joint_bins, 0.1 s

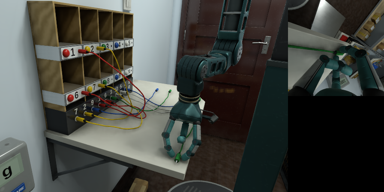R joints -90 -4 97 -3 -101 -20, 61 325 12, -17 48 -86, -29 81 51, 30, tips 0 30 106, 17 10 153, -17 10 153. Torso joints 759. Base. Camera -150 751 353, 60 -72 -35, -76 -65 4

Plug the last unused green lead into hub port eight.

128 128 128 128 128 128 38 128 128 128 121 124 127 134 124 128 128 128 128 128
